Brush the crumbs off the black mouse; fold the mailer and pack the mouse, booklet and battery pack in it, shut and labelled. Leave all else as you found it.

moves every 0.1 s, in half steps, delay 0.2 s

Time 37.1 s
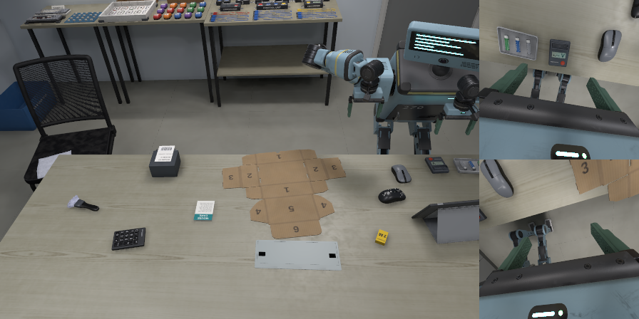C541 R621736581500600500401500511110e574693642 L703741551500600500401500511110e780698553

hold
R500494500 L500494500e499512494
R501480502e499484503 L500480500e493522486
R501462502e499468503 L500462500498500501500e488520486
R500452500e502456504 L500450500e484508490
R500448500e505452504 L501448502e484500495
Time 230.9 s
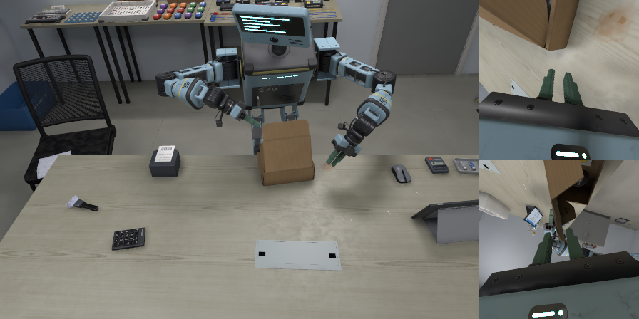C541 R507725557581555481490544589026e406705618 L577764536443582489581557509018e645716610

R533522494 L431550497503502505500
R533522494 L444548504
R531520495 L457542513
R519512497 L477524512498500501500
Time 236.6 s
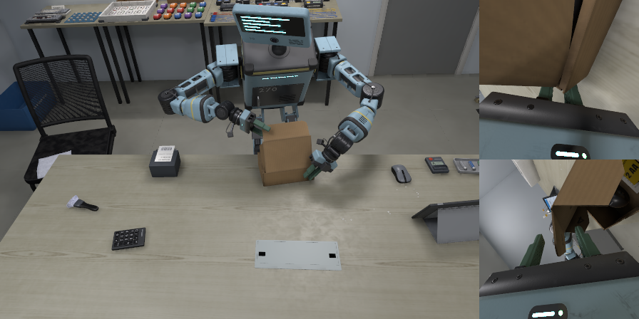C541 R514735559584528453495589545057e404730621 L556781536439579492578561509018e633725603

R493462486533522537500
R509462473537526542500
R526468471539528545500e586428400
R539478475539528545500
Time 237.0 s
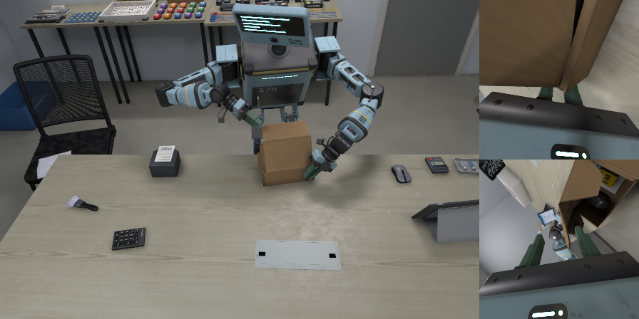C541 R507726560571552452486577562057e401720623 L556781536439579492578561509018e633725603

R562496484537528546500
R583514491537528546500
R594524494536526544500
R597524495535526542500
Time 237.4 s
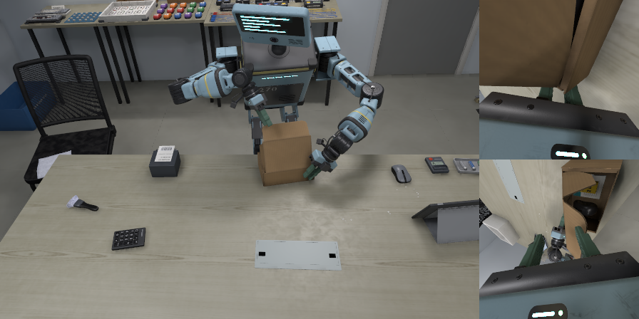C541 R518723555540583462480549585057e423705601 L556781536439579492578561509018e633725603

R585528499531524538500
R573534503525520532500
R544540511512512519500
R515544521496504505500
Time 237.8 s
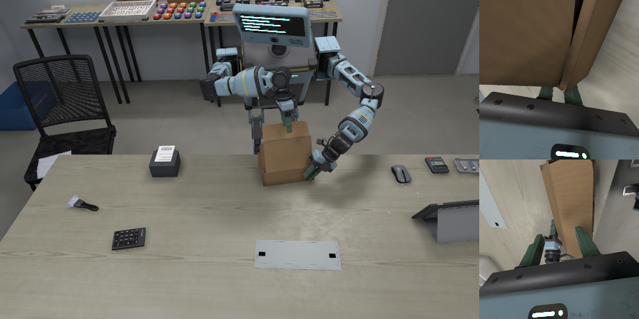C541 R537729554508598481487520597057e459695589 L556781536439579492578561509018e633725603

R498548517483500498500
R497554506478500496500e470514498
R500552500480500497500
R501548502485500497500
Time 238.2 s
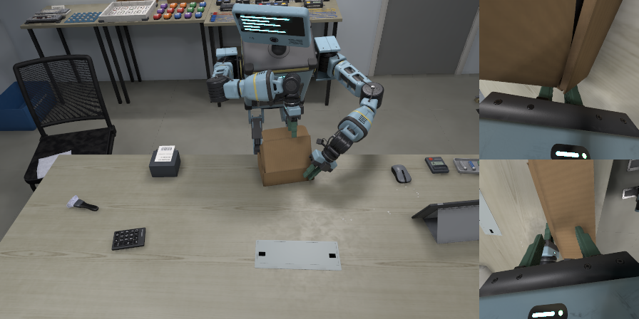C541 R540738557502597477490523597058e467697588 L556781536439579492578561509018e633725603

R501534502490500498500
hold
R501504497
hold
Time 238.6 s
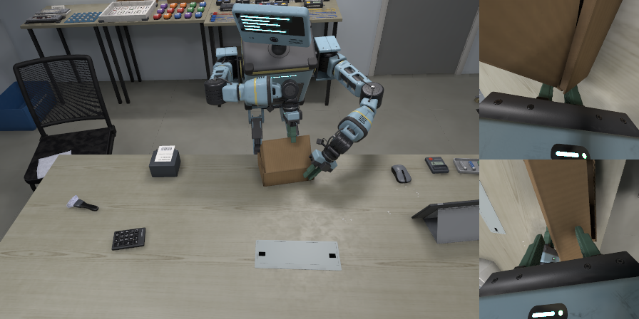C541 R540746558503595468491532594058e463699588 L556781536439579492578561509018e633725603

R500504496497500499480
R501510493490498498500
R502520490483498498500
R502526490476498497500
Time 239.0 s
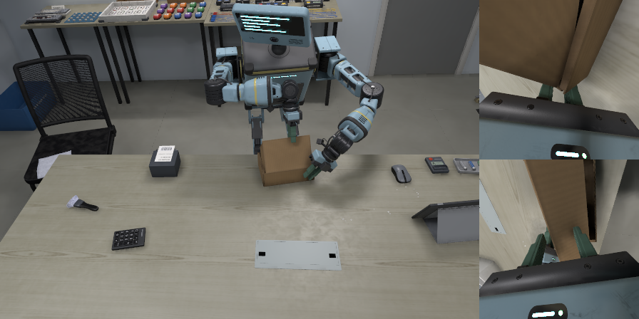C541 R540746558503594467490533594044e463700588 L556781536439579492578561509018e633725603

R501528493473500496500
R498528501469500496500
R497532511466500495500
R498534517463500494500
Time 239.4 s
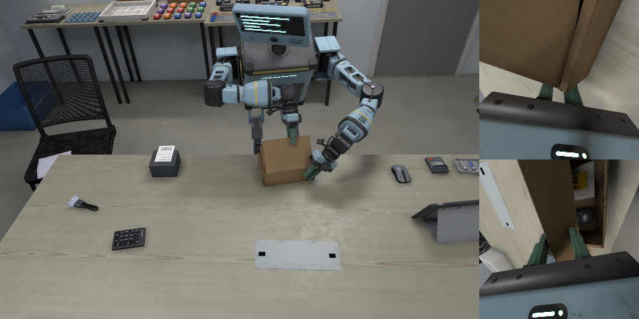C541 R541751557505587451490549586038e462701588 L556781536439579492578561509018e633725603

R498534517463500494500
R498532517463500494500
R498534517465500493500
R499538516475500495500
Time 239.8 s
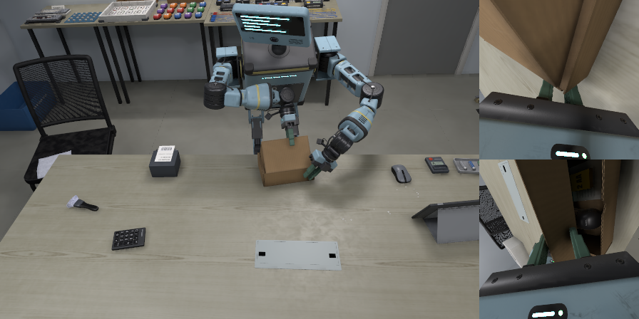C541 R540757561508571430492571570039e461704587 L556781536439579492578561509018e633725603

R499542516487498497500
R499530512
R500514504
hold
